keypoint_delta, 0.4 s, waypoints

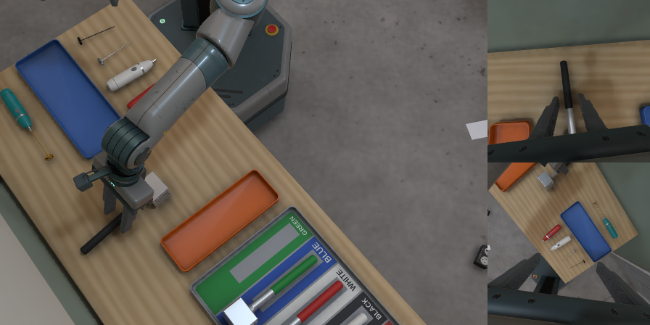R -322 875 719, 0 100 0, -99 0 11, 128. L -276 1155 368, -25 94 -22, -68 -1 73, 44. Camera 1184, -1 92 39, 100 1 0

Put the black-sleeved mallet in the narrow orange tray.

R500500500500500500500500500 L499514500502500500502500500
